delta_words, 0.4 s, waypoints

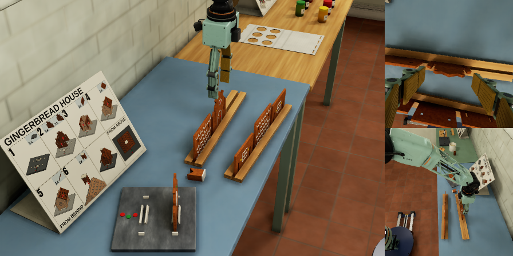R 80 820 1401, 0 100 0, 38 0 92, 102. Base. Camera 993, -1 58 81, 100 1 0

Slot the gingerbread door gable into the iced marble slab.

R left 1 down 53 B500500500
